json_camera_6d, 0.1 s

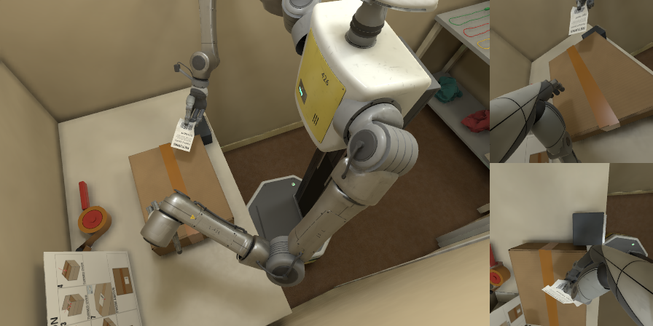R -221 -154 1072, -28 94 -17, 3 19 98, 0, tips 18 45 133, 25 55 135, 9 55 135, -11 51 131. L -241 222 925, 9 64 77, 54 62 -57, 104, tips 6 39 115, 25 -142 112, 6 -143 112, -12 -143 108. Base. Camera 1886, 2 -49 -87
{"right": {"position": [-0.221, -0.154, 1.072], "rotation": [-0.959, -0.273, 0.079, 0.028, 0.188, 0.982], "gripper": 0.000, "thumb": [0.018, 0.045, 0.133], "index": [0.025, 0.055, 0.135], "middle": [0.009, 0.055, 0.135], "ring": [-0.011, 0.051, 0.131]}, "left": {"position": [-0.241, 0.222, 0.925], "rotation": [0.837, -0.465, 0.288, 0.539, 0.617, -0.573], "gripper": 0.104, "thumb": [0.006, 0.039, 0.115], "index": [0.025, -0.142, 0.112], "middle": [0.006, -0.143, 0.112], "ring": [-0.012, -0.143, 0.108]}, "base": [0.000, 0.000, 0.000]}

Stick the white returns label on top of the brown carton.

{"right": {"position": [-0.259, -0.127, 1.051], "rotation": [-0.991, -0.135, 0.008, -0.014, 0.159, 0.987], "gripper": 0.000, "thumb": [0.020, 0.081, 0.113], "index": [0.019, 0.030, 0.121], "middle": [0.005, 0.043, 0.128], "ring": [-0.011, 0.051, 0.131]}, "left": {"position": [-0.241, 0.222, 0.925], "rotation": [0.837, -0.465, 0.288, 0.539, 0.617, -0.574], "gripper": 0.104, "thumb": [0.006, 0.040, 0.115], "index": [0.025, -0.143, 0.112], "middle": [0.006, -0.143, 0.112], "ring": [-0.012, -0.143, 0.109]}, "base": [0.000, 0.000, 0.000]}
